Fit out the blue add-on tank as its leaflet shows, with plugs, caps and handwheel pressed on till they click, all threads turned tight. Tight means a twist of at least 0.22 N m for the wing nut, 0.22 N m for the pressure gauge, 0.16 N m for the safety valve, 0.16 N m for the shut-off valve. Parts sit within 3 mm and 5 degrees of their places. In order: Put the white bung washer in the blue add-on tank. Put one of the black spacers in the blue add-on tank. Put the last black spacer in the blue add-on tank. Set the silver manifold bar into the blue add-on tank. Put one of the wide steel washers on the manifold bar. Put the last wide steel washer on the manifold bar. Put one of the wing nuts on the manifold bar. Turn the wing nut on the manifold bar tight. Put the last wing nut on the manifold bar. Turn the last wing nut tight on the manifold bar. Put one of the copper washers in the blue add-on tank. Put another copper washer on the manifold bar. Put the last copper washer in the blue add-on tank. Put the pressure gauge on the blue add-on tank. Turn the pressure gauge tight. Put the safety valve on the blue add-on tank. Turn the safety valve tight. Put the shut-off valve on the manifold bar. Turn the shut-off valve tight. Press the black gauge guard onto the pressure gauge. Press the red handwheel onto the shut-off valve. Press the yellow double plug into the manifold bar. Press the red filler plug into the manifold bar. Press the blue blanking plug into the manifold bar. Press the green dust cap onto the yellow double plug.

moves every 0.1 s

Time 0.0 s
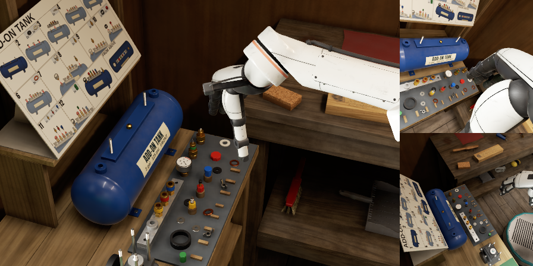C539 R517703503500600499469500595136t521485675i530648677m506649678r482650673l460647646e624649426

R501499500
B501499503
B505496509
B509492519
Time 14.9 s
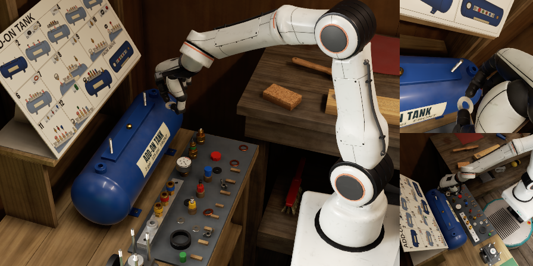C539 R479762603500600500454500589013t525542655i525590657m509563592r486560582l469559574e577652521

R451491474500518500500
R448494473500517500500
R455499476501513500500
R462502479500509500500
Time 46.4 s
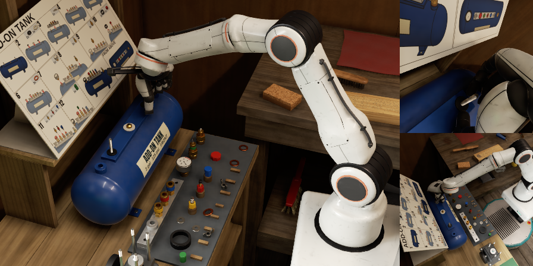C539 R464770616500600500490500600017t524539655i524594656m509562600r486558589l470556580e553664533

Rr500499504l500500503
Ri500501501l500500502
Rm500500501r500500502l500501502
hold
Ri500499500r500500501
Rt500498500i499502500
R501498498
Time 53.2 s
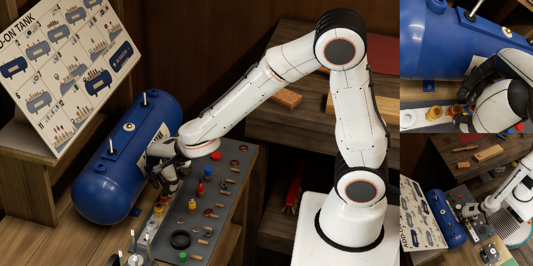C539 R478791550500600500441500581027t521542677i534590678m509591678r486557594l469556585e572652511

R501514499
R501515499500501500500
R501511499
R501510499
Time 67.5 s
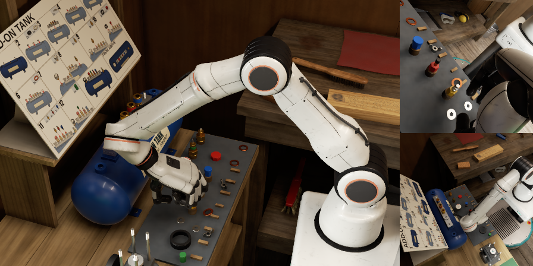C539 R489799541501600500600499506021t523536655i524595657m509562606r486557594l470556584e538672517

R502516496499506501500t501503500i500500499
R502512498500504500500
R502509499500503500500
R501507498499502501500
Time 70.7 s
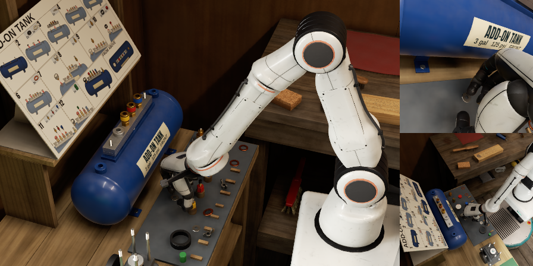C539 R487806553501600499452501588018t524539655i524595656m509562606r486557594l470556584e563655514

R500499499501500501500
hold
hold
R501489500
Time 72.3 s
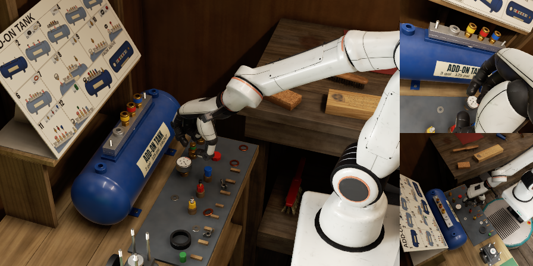C539 R498764556489599490432500573018t524539655i524595656m509562606r486557594l470556584e610650498

R512492502498495502500
R513494502498494502500
R514496503498494502500
R514499503497495502500
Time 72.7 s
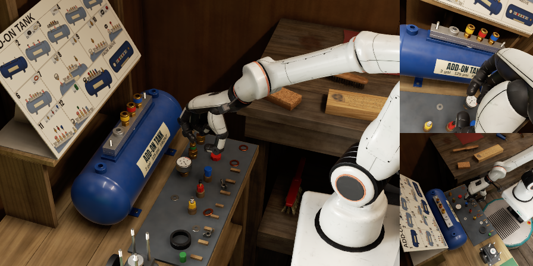C539 R503761558487598485426500567018t524539655i524595656m509562606r486557594l470556584e613651493

R514501503497494502500
R514505503497494502500
R514508503497494502500
R515511503497493502500
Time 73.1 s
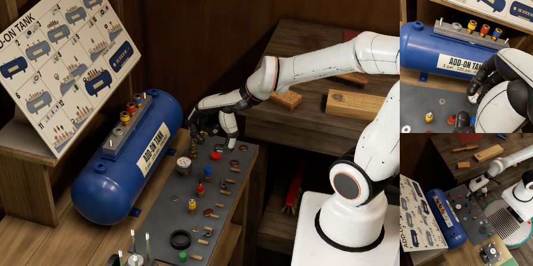C539 R509764559485597479420500560018t524539655i524595656m509562606r486557594l470556584e611651491

R514514504497492502500
R514519504496491503500
R514524504495491503500
R514531504495490503500
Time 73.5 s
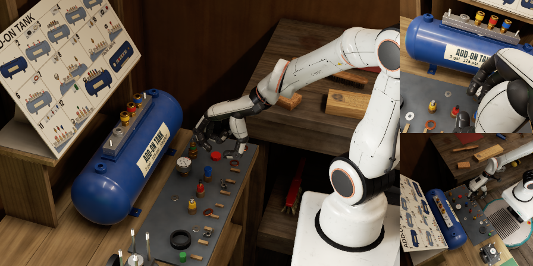C539 R515773561484594471413500549018t524539655i524595656m509562606r486557594l470556584e602649498

R513538504495490503500
R511545503496493502500
R509547502498496501500
R506541500
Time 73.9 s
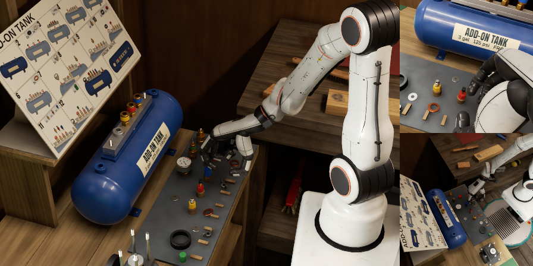C539 R519793563484592464408500540018t524539655i524595656m509562606r486557594l470556584e589650521

R504532499
R503522498501500499500
R502515499
R501511499
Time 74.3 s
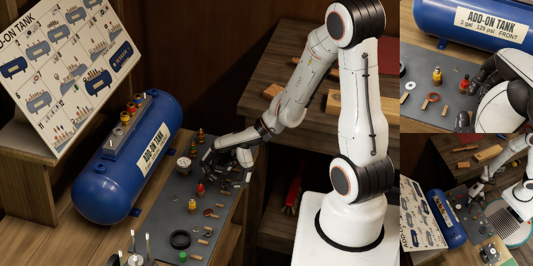C539 R520802563485592464408500540018t524539655i524595656m509562606r486557594l470556584e584653532

R501510499
R501506499
hold
hold
hold
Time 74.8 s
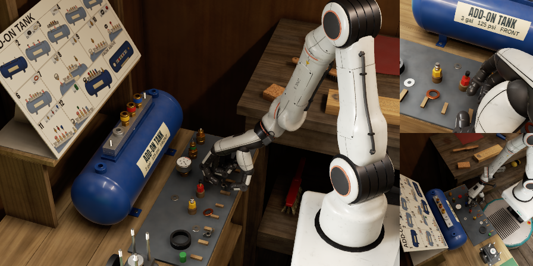C539 R520804563485592464408500540018t524539655i524595656m509562606r486557594l470556584e583654535

R500489498
R500476498
R498460499
R496451499
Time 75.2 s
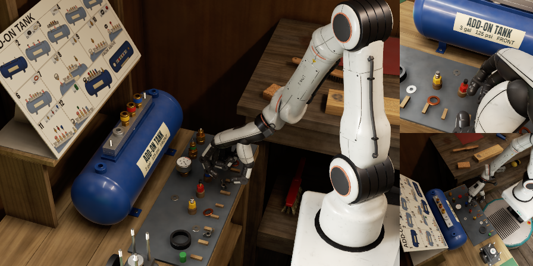C539 R519794563485592465408500540018t524539655i524595656m509562606r486557594l470556584e587651525

R493447499502503499500
R490449498503507498500
R487456498504510498500
R487466498505511497500
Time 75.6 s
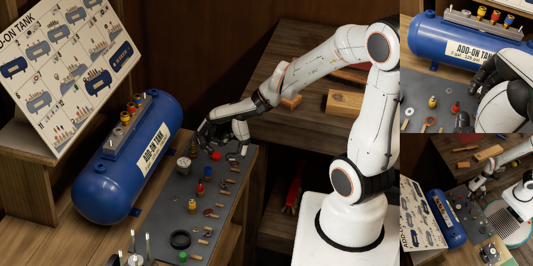C539 R515773563484594471413500549018t524539655i524595656m509562606r486557594l470556584e599649501

R487473498505511497500
R486478498504510497500
R486484498503508498500
R486487498503508498500
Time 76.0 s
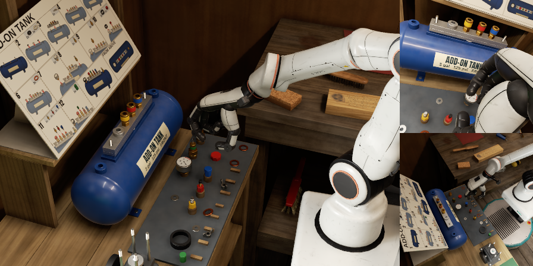C539 R509764563485597479421501561018t524539655i524595656m509562606r486557594l470556584e608650493

R486491498503507498500
R486493498503507498500
R487497498503507498500
R487499498503506499500
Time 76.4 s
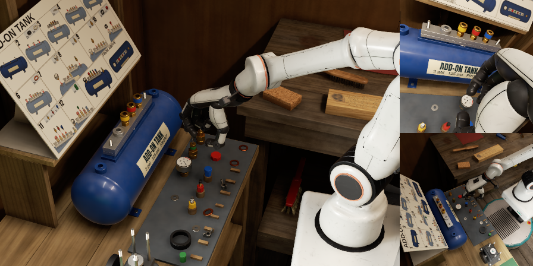C539 R503761563486598485428501570018t524539655i524595656m509562606r486557594l470556584e610650495

R487502498502506498500
R488505498502506498500
R488507498503506498500
R489508497503507498500
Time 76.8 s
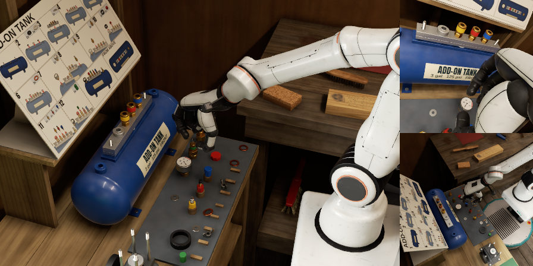C539 R497763563489599489435501576018t524539655i524595656m509562606r486557594l470556584e606649500

R489510498503507498500
R489513498503508498500
R488517498503509497500
R488521499503510496500
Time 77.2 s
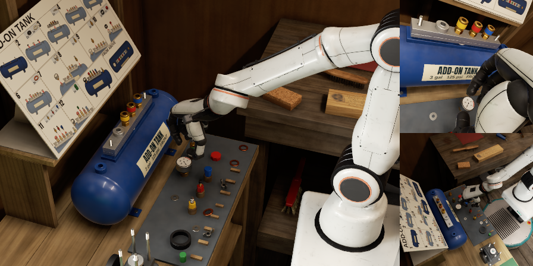C539 R492770563492600494445500583018t524539655i524595656m509562606r486557594l470556584e598649505

R487531499504512495500
R485540498504513495500
R487546498503509496500
R492549499502505498500
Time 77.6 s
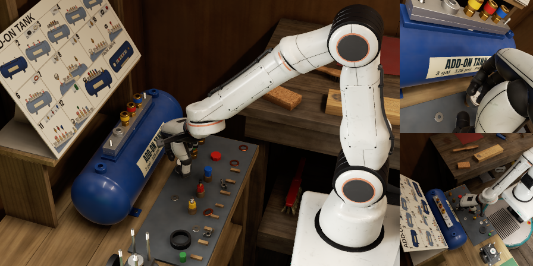C539 R486786563500600499459501591018t524539655i524595656m509562606r486557594l470556584e577651512

R496543499
R499533498
R500521498
R501514499
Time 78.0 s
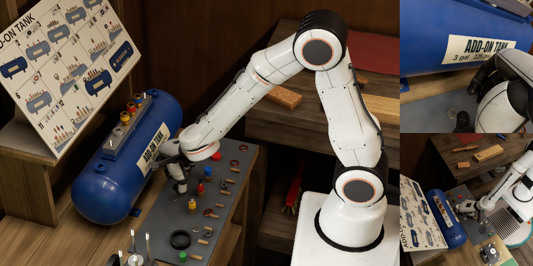C539 R484802563500600500461500592018t524539655i524595656m509562606r486557594l470556584e563656516

R501512499
R501511499
R501505499
R501501499
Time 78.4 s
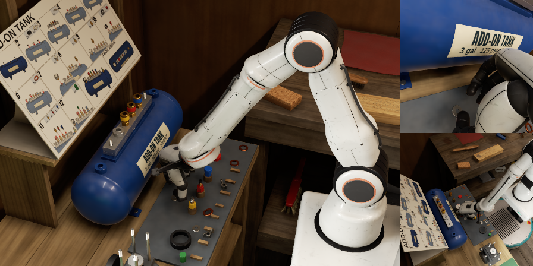C539 R484806563500600500461500592018t524539655i524595656m509562606r486557594l470556584e560657517

hold
hold
R502508499
R502515500
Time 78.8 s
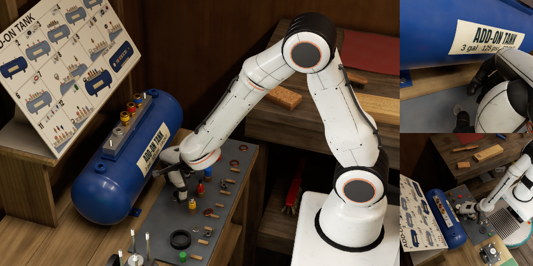C539 R485809563500600500461500592018t524539655i524595656m509562606r486557594l470556584e559658517

R502515500
R501513499t500501500i500498501
R501511499t500504500i500496501
R501510499i500495500
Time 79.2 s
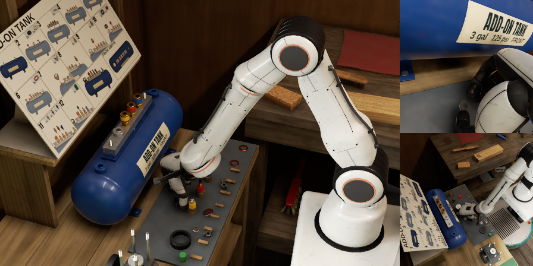C539 R485815563500600500461500592015t524541655i524592657m509562606r486557594l470556584e553661519

Rt500504500i501494500
R501502498i501495500
R501502498t500502500i501495500
Rt500502500i500495500
Rt500503500i500495500
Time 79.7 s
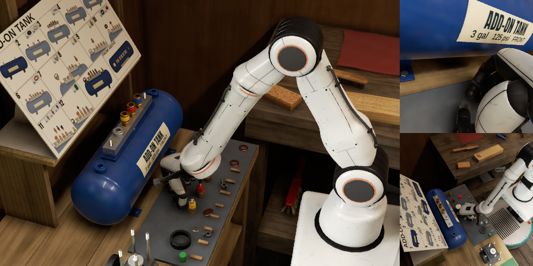C539 R485815563499600500461499592009t524544655i525588656m509562606r486557594l470556584e552661519

Rt500503500i500495500
Rt500504500
Rt500504500i501495501
Rt500499499i500499500r500500499
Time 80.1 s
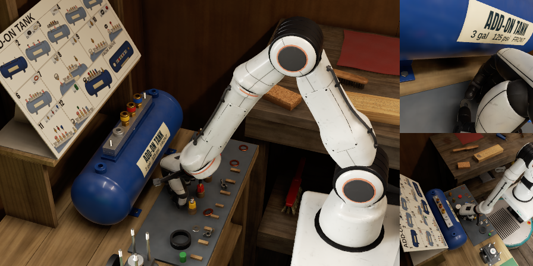C539 R485815563499600500461499592005t524547655i525585657m509562606r486557594l470556584e553661519

Rt500501498i500497499m500500497r500500497l500500499
Rt500502498i500497498m500499495r500500496l501500496
R501497498t501504499i501496499r500500496
R501493498m500500495r500500496l501501496
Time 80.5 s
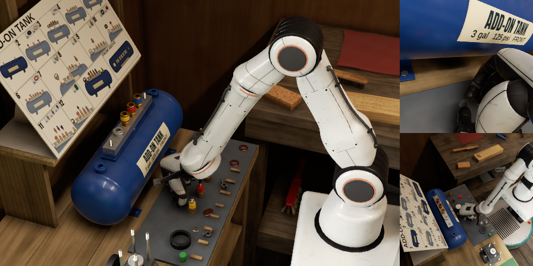C539 R485815563500600500461500592004t524547654i525584656m509561601r486557590l470556581e553661519

R501488498m500500495r500500496l501501497
R501485499t500503499i500497499r500501496l500501497
R500480499t500502499m500501497l500501497
R500476499r500502498l500500499
